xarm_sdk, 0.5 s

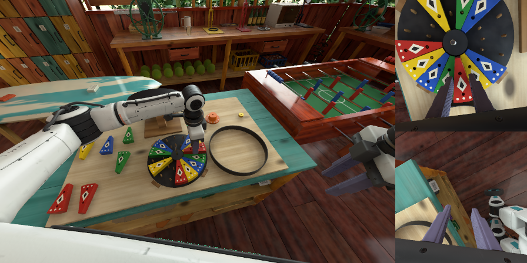R 329 -349 183, 0 0 -100, -96 27 0, 45. L 477 63 69, 0 0 -100, 94 34 0, 34. Base. Head 7 49. Camera 148 9 558, 65 8 -75, 12 -99 0
right.set_servo_cartesian([329.4, -349.1, 182.9, -180.0, 0.2, -105.4])
right.set_gripper_position(296)
left.set_servo_cartesian([476.6, 63.5, 69.1, -180.0, 0.0, 110.1])
left.set_gripper_position(223)
base.move(0.0, 0.0, 0.0)
head.move(6.9, 48.8)

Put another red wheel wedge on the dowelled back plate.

left.set_servo_cartesian([475.9, 64.7, 56.6, -179.9, 0.0, 110.0])
left.set_gripper_position(3)
